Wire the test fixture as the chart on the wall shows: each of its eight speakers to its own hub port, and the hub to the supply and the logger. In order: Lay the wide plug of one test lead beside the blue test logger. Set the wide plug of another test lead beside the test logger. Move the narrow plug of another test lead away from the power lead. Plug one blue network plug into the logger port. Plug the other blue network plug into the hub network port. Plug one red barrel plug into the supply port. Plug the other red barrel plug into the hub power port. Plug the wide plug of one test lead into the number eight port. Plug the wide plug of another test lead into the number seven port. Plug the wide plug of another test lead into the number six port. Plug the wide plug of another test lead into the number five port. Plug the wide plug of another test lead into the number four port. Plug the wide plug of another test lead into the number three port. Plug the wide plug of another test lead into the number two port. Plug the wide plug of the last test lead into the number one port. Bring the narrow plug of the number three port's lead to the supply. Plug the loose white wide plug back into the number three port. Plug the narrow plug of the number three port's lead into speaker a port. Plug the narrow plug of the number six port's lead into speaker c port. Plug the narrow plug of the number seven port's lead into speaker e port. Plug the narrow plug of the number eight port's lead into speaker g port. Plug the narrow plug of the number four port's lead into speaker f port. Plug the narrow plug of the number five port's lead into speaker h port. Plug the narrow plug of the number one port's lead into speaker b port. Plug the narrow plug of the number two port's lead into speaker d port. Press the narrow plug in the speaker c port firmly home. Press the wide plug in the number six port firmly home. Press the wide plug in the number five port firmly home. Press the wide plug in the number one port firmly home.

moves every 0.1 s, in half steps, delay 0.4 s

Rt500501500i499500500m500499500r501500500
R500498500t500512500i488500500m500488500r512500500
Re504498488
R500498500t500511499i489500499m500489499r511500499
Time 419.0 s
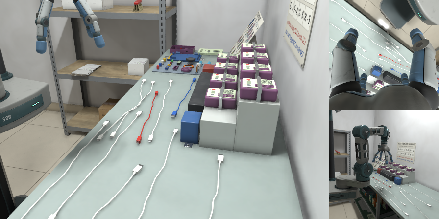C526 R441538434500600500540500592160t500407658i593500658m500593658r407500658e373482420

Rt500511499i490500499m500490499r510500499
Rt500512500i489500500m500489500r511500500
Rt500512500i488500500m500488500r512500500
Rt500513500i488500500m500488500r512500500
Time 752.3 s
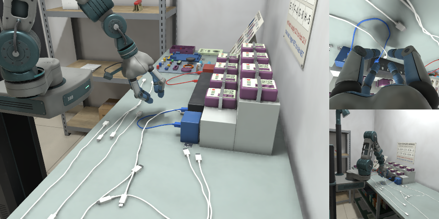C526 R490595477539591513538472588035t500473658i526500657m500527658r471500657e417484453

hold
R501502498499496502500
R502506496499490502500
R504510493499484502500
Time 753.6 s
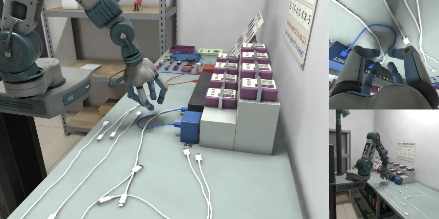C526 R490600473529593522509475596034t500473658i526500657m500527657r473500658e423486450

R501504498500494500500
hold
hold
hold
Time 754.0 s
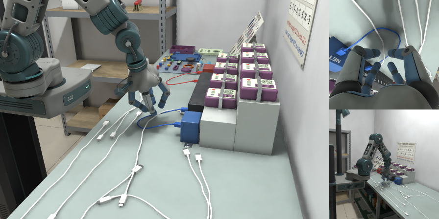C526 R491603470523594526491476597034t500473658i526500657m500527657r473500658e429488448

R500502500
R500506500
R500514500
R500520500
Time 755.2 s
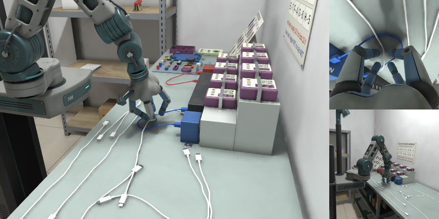C526 R491611470522594527488475596034t500473658i526500657m500527657r473500658e434491448

hold
Rt500505500i495500500m500495500r505500500
hold
Rt500506500i495500500m500495500r505500500
Rt500506500i495500500m500495500r505500500
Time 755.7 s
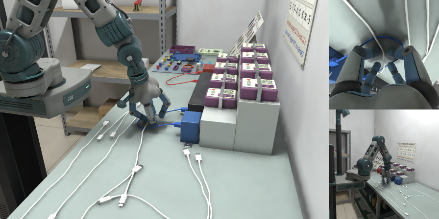C526 R491612470522594527488476596034t500473658i526500657m500527657r473500658e436492448

Rt500506500i495500500m500495500r505500500
Rt500506500i495500500m500495500r505500500
Rt500506500i495500500m500495500r505500500
Rt500506500i495500500m500495500r505500500
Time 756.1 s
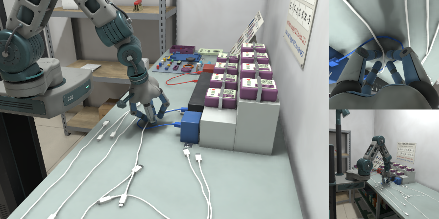C526 R491612470522594527488476596021t500480658i520500658m500521658r479500658e436492448

Rt500506500i495500500m500495500r505500500
Rt500507499i494500500m500494500r505500500
Ri493500499m500493499r506500499
Rt500503498i492500499m500492499r507500499
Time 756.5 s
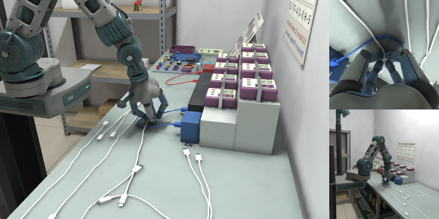C526 R491612470522594527488476596009t500487658i515500658m500515658r485500658e436492448

Ri496500498m500491498r508500498
Rm500496498r509500498
Rr510500498
Rr510500498
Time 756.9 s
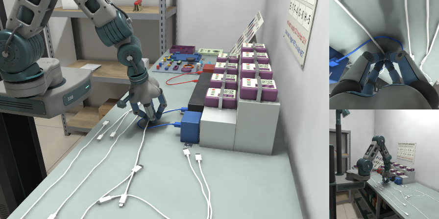C526 R491612470522594527488476596005t500489659i513500660m500513660r487500659e436492448

Rt500508496i488500494m500486494r513500493
Rt500514493i479500489m500477488r521500487
Rt500518489i473500483m500471482r528500480
Rm500471482
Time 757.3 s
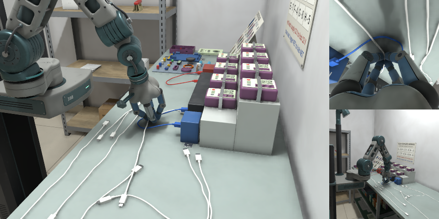C526 R491612470522594527488476596005t500489659i513500659m500513660r489500661e436492448

Ri474500484r527500482
Rr527500482
hold
hold
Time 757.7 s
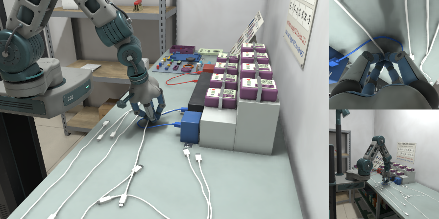C526 R491612470522594527488476596002t500490658i511500658m500511660r490500660e436492448

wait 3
R500496500
R500490500
R498484504500498500500
R495480509500494500500
R492482520500490500500
R486488531500484500500
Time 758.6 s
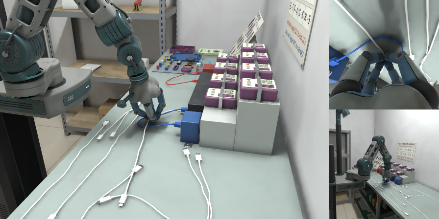C526 R491611470522594527488476596001t500491658i511500658m500511659r490500660e435492448

R483496538500480500500
R484500541500478500500
R486504540500480500500
R492510534500484500500
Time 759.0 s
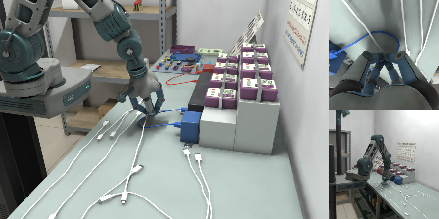C526 R490608473521594528483476595001t500491658i511500658m500511659r490500660e433490449

R497516528500488500500
R500518522500490500500e513512509
R501514516500492500500
R500510509
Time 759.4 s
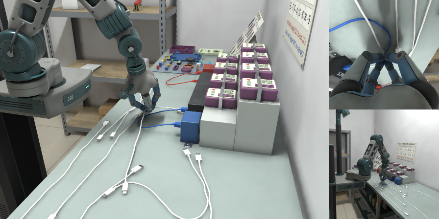C526 R486608481517594530469476592001t500491658i511500658m500511659r490500660e433490451

hold
hold
hold
Rt500516491m500473483
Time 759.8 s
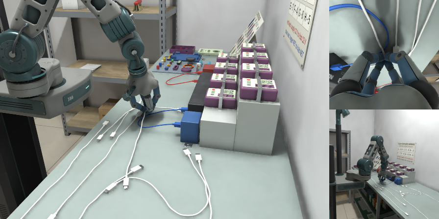C526 R486612485514594531463476590001t500491658i511500658m500511660r490500660e436492454

Rt500509494i484500490m500482488r517500488
R500498500t500496498i500500496m500499495r499500495
Rt500486500i512500499m500512498r487500498
Rt500485501i514500500m500514499r485500499
Ri513500501m500513500r486500500
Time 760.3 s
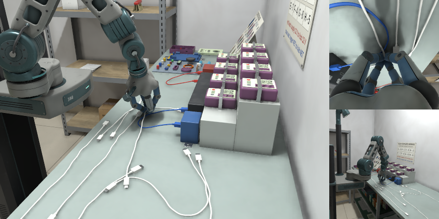C526 R486612486514594531463476590001t500491658i511500658m500511660r490500660e437492454

Rt500496500i505500500m500505500r494500500
Rt500499500i501500500r499500500
Rt500501500
hold
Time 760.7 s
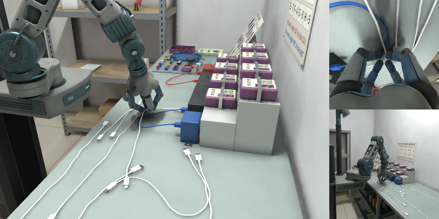C526 R486612486515594531463476590026t500477657i522500657m500522657r478500657e437492454

R500498500
hold
hold
hold
hold
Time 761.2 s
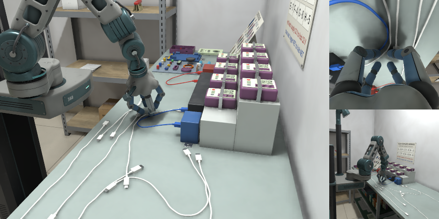C526 R486612486515594531463476590030t500476657i525500657m500525657r475500657e437492454

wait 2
R500494500
R502488501
R503480504
R505474507502504501500
R511472514503512499500
R516472522504518497500
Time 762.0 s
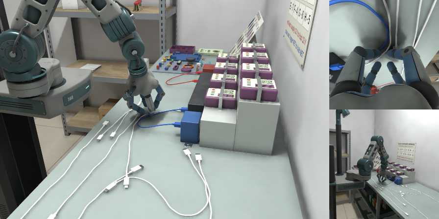C526 R486611486515594531463476590030t500476657i525500657m500525657r475500657e436492454

R524474532506524496500
R527478539506530496500
R527482539506530496500
R525482535505526496500
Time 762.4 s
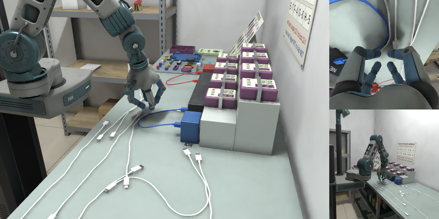C526 R488605488517593531468475591030t500476657i525500657m500525657r475500657e432489454

R519486525505520496500
R511492517504512497500
R504496509501506498500
hold
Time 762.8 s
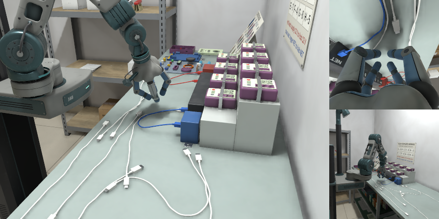C526 R494601496525592531486471595030t500476657i525500657m500525657r475500657e432488458

hold
hold
R501502498500504500500t500505500i495500500m500496500r504500500
R504504497500512500500
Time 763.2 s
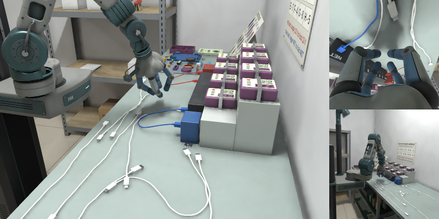C526 R496599499530591530494470595030t500476657i525500657m500525657r475500657e431488459

R505504498500522500500t500505500i495500500m500496500r504500500
R505504498500528500500t500505500i495500500m500496500r504500500
R508506497500534500500t500505500i495500500m500496500r504500500
R511506497500538500500t500505500i495500500m500496500r504500500
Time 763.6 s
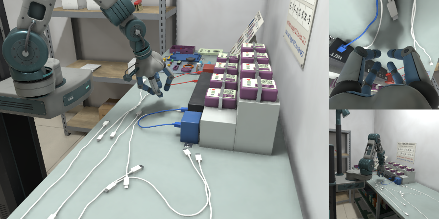C526 R496599499530590530495470595028t500477658i524500657m500524657r476500657e431488459

R510506498500538500500t500505500i495500500m500496500r504500500
R508506497500538500500t500505500i495500500m500496500r504500500
R509506496500538500500t500505500i495500500m500496500r505500500
R511508497498538499500t500506500i495500500m500496500r505500500
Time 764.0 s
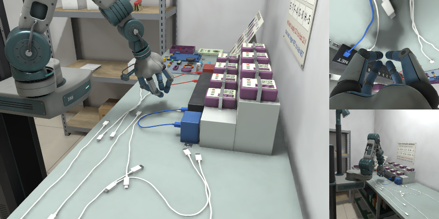C526 R498601498536591522517470594014t500485658i517500657m500518657r482500657e431488462

R510508498498538499500i494500499m500496500r505500500
R510506498500538500500i493500499m500495500r506500500e506512523
R511504497500536500500t500504498m500495500r507500499
R509506496500536500500m500494500
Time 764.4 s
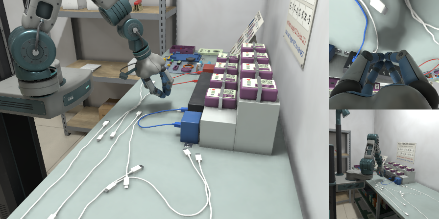C526 R500602497541590512543470585005t500490658i512500658m500514657r486500658e433488467

R510506498500536500500t500506497i492500496m500495498r507500497
R510506498498534499500t500507496i491500495m500494496r508500495
R506504496498524499500r508500495
R505504498500516500500i491500495m500494496r509500495
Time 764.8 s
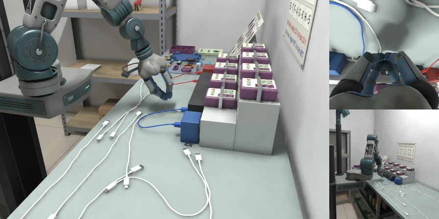C526 R502603496542591500565470570002t500490660i511500660m500512659r488500660e435490472

Rr508500496
hold
Rt500506497
hold
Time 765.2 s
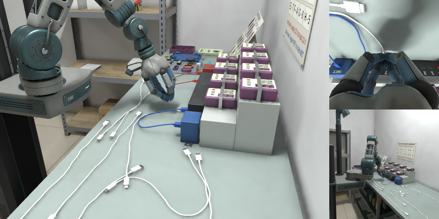C526 R504604495542590490578470555001t500491659i511500659m500511658r489500659e438492476

Ri492500496
R503504499t500505497
R505512498r507500496
R510522498
R513530496i493500496
R513530496t500505497
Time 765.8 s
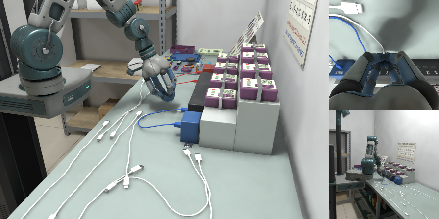C526 R504605495541590490579470553001t500491659i511500659m500511658r489500659e438492476

R510528498500500500500
R507522499
R503518499t500504497i493500496
R497514501r506500496
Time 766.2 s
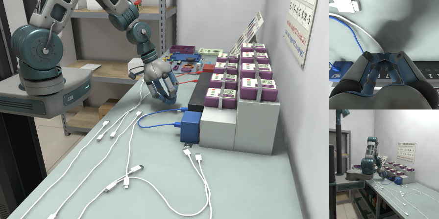C526 R507610494541591490579470553002t500490659i511500659m500511658r488500658e443495478

R492510503t500509496i489500494m500490495r511500494
R485512503t500511495i485500492m500487493r515500492
R475512505t500511495i485500492m500487493
R467512508t500511495i484500492m500487493r515500492
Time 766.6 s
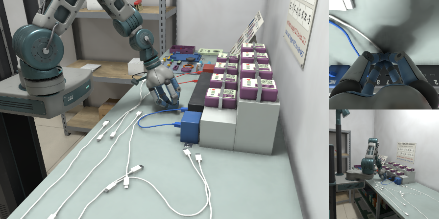C526 R508614494541591490579470553001t500490658i511500659m500511658r489500658e445497479

R460512509t500511495
R458512508r516500492
R458512508t500511495
R461512507i484500492
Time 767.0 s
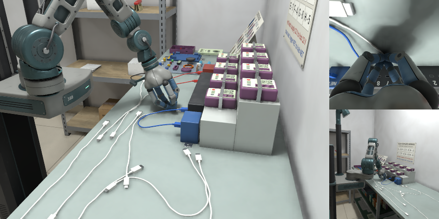C526 R505614495542590490579469553000t500492657i510500658m500510657r489500658e443497480

R461512507t500512495i483500492r516500492
R465508507
R471502503t500512494
R481490502
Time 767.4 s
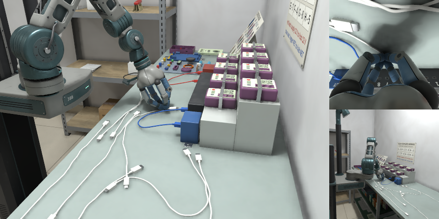C526 R498614497543590490579469553000t500492658i510500658m500510657r489500658e439495482

R491476500
R498458499
R498448499m500487493
R500456500
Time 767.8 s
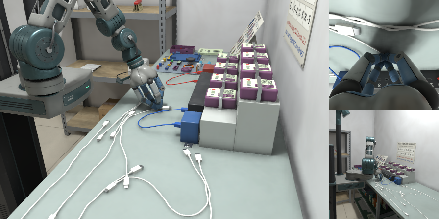C526 R492614498542590490579470553000t500492659i511500659m500510658r489500659e436494481

R500470500t500511493
Rt500505496i491500495m500495497r508500496
R500496500i492500495r507500496
Rt500505497
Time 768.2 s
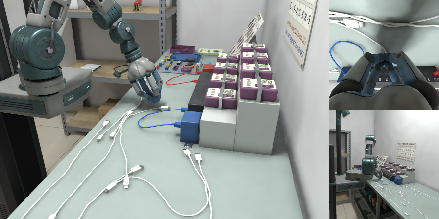C526 R491605498541590490579470553000t500492659i511500659m500510657r489500659e431489476

hold
R502498501i492500496m500495497r507500496
R508488497t500500498i498500497m500500498r502500497
R516478495t500490499i508500499m500508500r492500499
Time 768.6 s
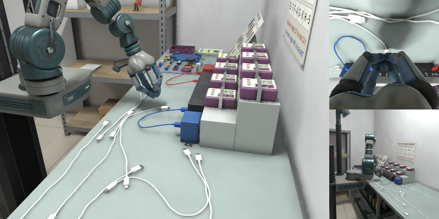C526 R491602498541591490579470553001t500491658i511500659m500511658r488500659e430488475

R533470492t500484499i514500499m500513500r486500499
R550472490m500512501
R559492485
R557516484t500498500r497500500e534520508
R541528490i501500500m500501500
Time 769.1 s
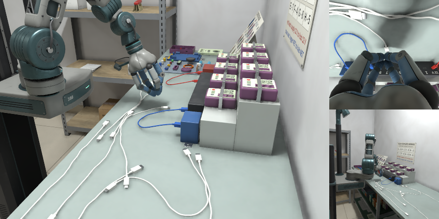C526 R494599497541591490579470553011t500485657i515500658m500515657r484500657e430487473

R524526492r501500501
R513516497t500501500r501500500
Ri499500500
Rr501500500
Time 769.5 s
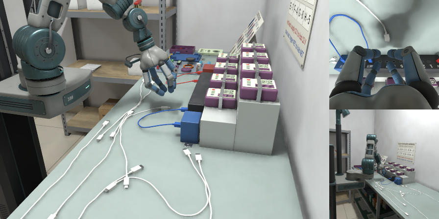C526 R506599495541591489579471553031t500474657i525500658m500525658r474500657e437491474

hold
R497500501
R494504504497494501500
R487510507497488501500
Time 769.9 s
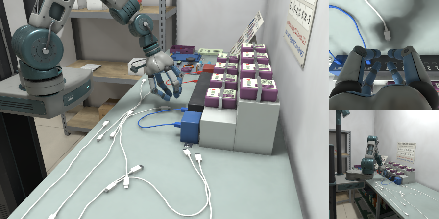C526 R508601494541591490579470553030t500475657i525500658m500525658r475500657e439492474

R478518513496480500500
R471524517493472501500
R472530515495474502500
R478534511496480500500
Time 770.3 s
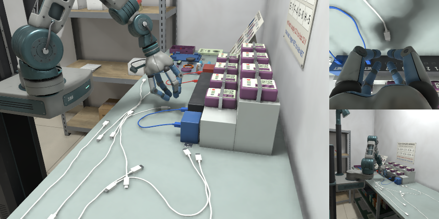C526 R507602494541591490578471555030t500475657i525500658m500525658r476500658e438492475

R487530507497488501500
R495524504
R500516500
R501508498
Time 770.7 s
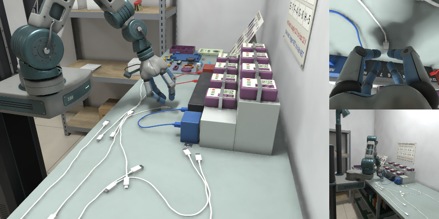C526 R502607497542590493568473568030t500475657i525500658m500525658r476500658e438492476

hold
hold
Rt500504501i494500500m500495500r505500500
hold
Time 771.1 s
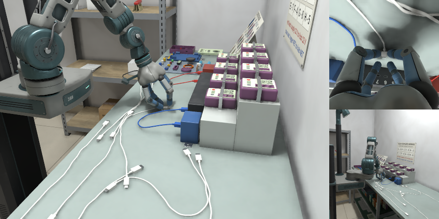C526 R501612498542591494564475572030t500475657i525500658m500525658r476500658e440494479

Rt500505500i494500500m500495500r506500500
Rt500506500i494500500m500495500r506500500
Rt500506500i494500500m500495500r506500500
Rt500506500i494500500m500495500r506500500
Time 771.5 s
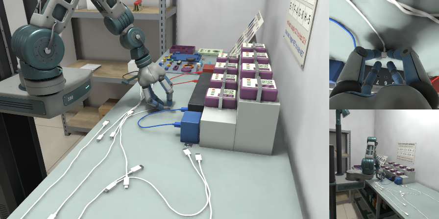C526 R501612498542591494564475572024t500478658i521500658m500521658r479500658e440494479

Rt500501500m500494500r506500500
Rt500501499i499500499m500494500r506500500
Rm500494500r506500500
Rm500494499r506500499
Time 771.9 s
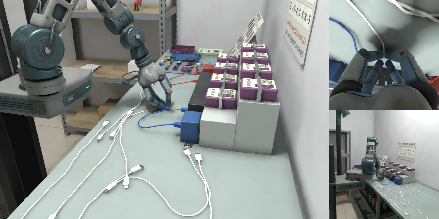C526 R501612498542591494564475572014t500483659i516500659m500516658r486500658e440494479

Rt500504498i495500498m500496498r504500498
Rt500507497i491500496m500492495r508500495
Rt500510495i486500493m500488492r512500492
Rt500511495i485500492m500486492r514500492
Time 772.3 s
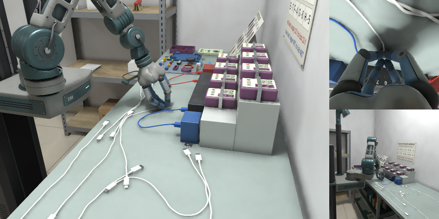C526 R501612498542591494564475572009t500483658i516500658m500511658r491500658e440494479

hold
Rm500487493
Rt500508496i488500494m500491495r509500495
Rt500506497i492500496m500494497r506500497
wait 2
R500498500
R500494500
R500484500
R500470500
R506452496501502503500
R515436492502506505500
R526424484503510513500t500507497i491500496
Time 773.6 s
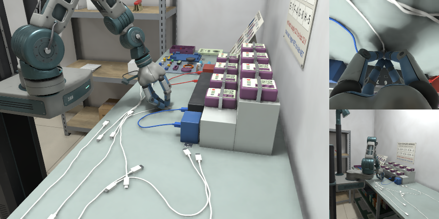C526 R501611498542591494564475572009t500483658i516500658m500511658r491500658e439493478

R536422478504514518500t500508497i490500496m500492496r508500496
R548436473505520521500t500508496i488500495m500490495r509500495
R555452467508522524500t500509496i487500494m500489494r511500494
R561474464508520524500i485500492m500488493r512500493
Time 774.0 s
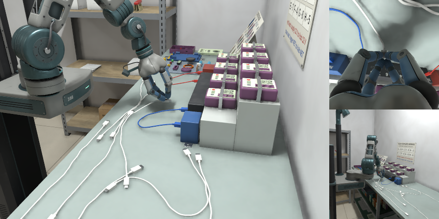C526 R502602498540591494566475571009t500483658i516500658m500511658r491500658e436490474

R564494463507518522500t500510496i484500492m500487493r513500493
R558514471506512514500t500509496i486500493m500489494r511500494
R546526481504506506500t500506497i489500495m500493496r507500496
R531528489502504501500t500505497i491500495m500494497r506500497
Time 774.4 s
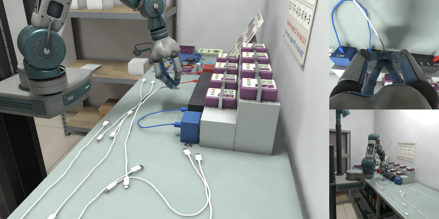C526 R511588492525597494578483560008t500484658i516500659m500511658r491500658e439488468

R519524494500502500500e518518500
R508518497e509514500
R501512498t500505498
R499508502
